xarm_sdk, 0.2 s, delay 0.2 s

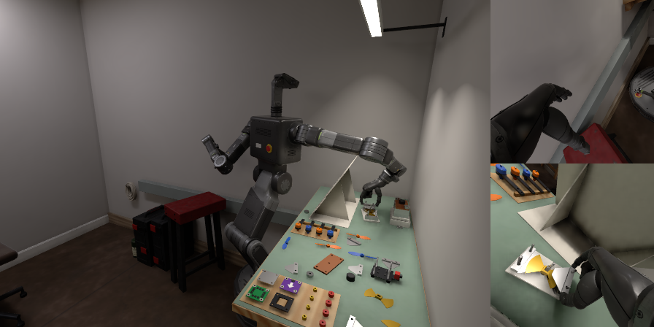R 276 -442 906, 0 0 -100, -63 78 0, 37, tips 15 11 124, 15 82 125, 6 44 66, -10 42 59, -21 41 54. L -100 491 954, 0 0 -100, -100 0 0, 96, tips 15 12 123, 21 -106 124, 4 -106 125, -13 -107 122, -28 -104 102. Base. Camera -978 -1172 1463, 52 81 -25, 84 -54 0
right.set_servo_cartesian([275.8, -441.9, 906.4, -179.9, -0.3, -140.9])
right.set_gripper_position(328)
right.move_thumb(15.3, 10.8, 124.3)
right.move_index(14.6, 81.9, 125.5)
right.move_middle(6.4, 43.9, 66.1)
right.move_ring(-9.6, 41.9, 58.7)
right.move_little(-21.4, 40.7, 53.6)
left.set_servo_cartesian([-100.1, 491.2, 954.0, -180.0, 0.0, -90.0])
left.set_gripper_position(850)
left.move_thumb(15.1, 12.0, 123.1)
left.move_index(21.1, -105.7, 124.2)
left.move_middle(4.0, -106.2, 125.3)
left.move_ring(-12.5, -106.9, 121.5)
left.move_little(-28.1, -104.4, 102.2)
base.move(0.0, 0.0, 0.0)

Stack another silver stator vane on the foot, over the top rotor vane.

right.set_servo_cartesian([276.5, -441.8, 893.9, -179.9, -0.3, -140.9])
right.set_gripper_position(199)
right.move_thumb(15.8, 16.8, 123.9)
right.move_index(15.5, 76.2, 125.3)
right.move_middle(6.4, 43.9, 66.8)
right.move_ring(-9.7, 41.6, 58.9)
right.move_little(-21.1, 40.7, 53.6)
left.set_servo_cartesian([-100.1, 491.1, 953.7, -180.0, -0.1, -89.9])
